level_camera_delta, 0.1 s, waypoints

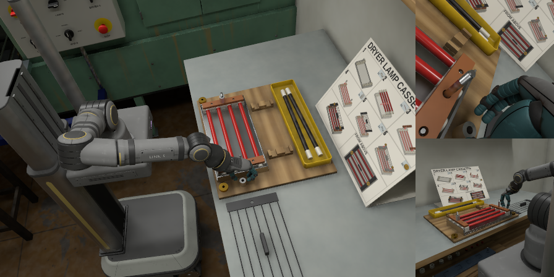R -23 954 601, 0 100 0, 100 0 1, 27, tips 13 19 104, 20 59 105, 6 59 105. Base. Camera 1009, -11 78 62, 99 13 0

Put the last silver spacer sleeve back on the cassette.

R501511499500499500499t500500500i500500500m500498500 B501500500
